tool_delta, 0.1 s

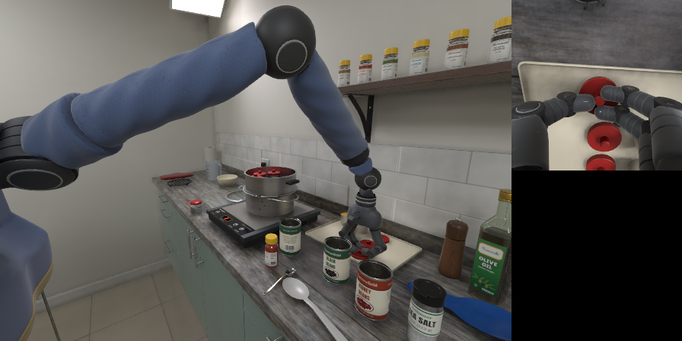R 349 454 706, 0 100 1, -55 -1 84, 3, tips 0 -14 157, 15 15 159, -15 8 159. Base. Camera 468, -1 22 98, 100 3 0

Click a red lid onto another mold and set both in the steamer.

R500500501500500500497t500503499i500496499m500499500 B500500500
